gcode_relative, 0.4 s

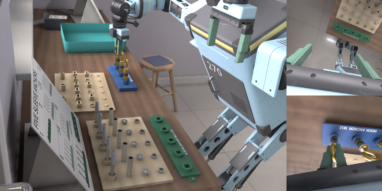R 351 -509 116, 0 0 -100, -20 98 0, 10. L 368 278 419, 0 0 -100, 0 -100 0, 110. Base. Camera 907 907 689, -40 -79 -47, -91 41 9

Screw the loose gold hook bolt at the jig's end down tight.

T1 G91 G1 X-0.2 Y-0.3 Z-0.5 A0.4 B-0.1 C-49.0 S0.0
